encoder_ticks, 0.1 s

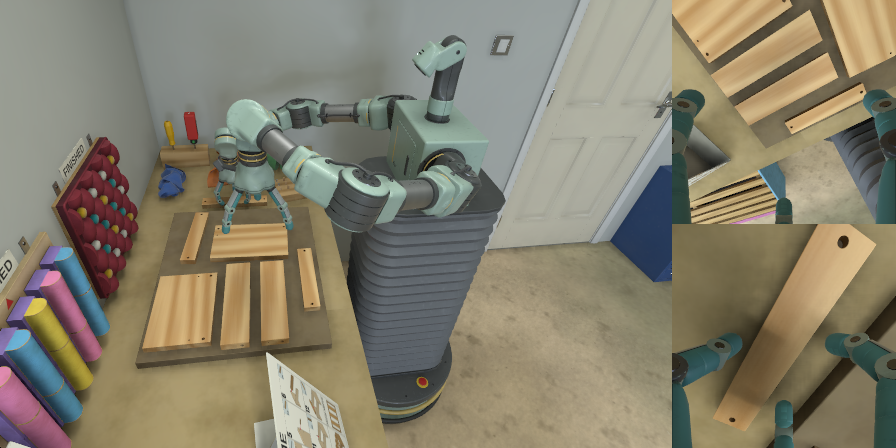R joints 78 32 -88 60 -129 98 89, 619 -292 40, 0 -4 -100, 0 100 -4, 82, tips 0 -49 146, 42 25 147, -43 25 147. L joints 112 36 -94 90 -115 123 -77, 517 199 325, 0 0 -100, 0 -100 0, 142, tips 0 82 147, 71 -41 147, -71 -41 147. Torso joints 392. Base. Camera 484 946 900, -16 -76 -63, -99 16 6
2933,2412,1045,2727,582,3164,3056,82,0,-49,146,42,25,147,-43,25,147,3322,2457,981,3076,743,3444,1170,142,0,82,147,71,-41,147,-71,-41,147,392,0,0,2048

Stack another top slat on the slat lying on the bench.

2965,2420,1037,2748,585,3197,3051,82,0,-49,146,42,25,147,-43,25,147,3322,2457,981,3076,743,3444,1169,142,0,82,147,71,-41,147,-71,-41,147,392,0,0,2048
